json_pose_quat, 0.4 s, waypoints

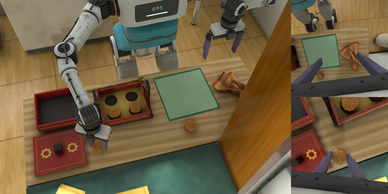R 595 -394 55, 0 0 -100, 54 84 0, 52. L 390 215 228, 0 0 -100, 0 100 0, 128. Base. Camera 1152 -358 1227, -53 16 -84, 28 96 1
{"right": {"position": [0.595, -0.394, 0.055], "rotation": [0.001, 0.280, 0.960, -0.001], "gripper": 0.052}, "left": {"position": [0.390, 0.215, 0.228], "rotation": [0.000, -0.001, -1.000, -0.001], "gripper": 0.128}, "base": [0.000, 0.000, 0.000]}

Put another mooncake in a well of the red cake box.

{"right": {"position": [0.569, -0.343, 0.113], "gripper": 0.051}}
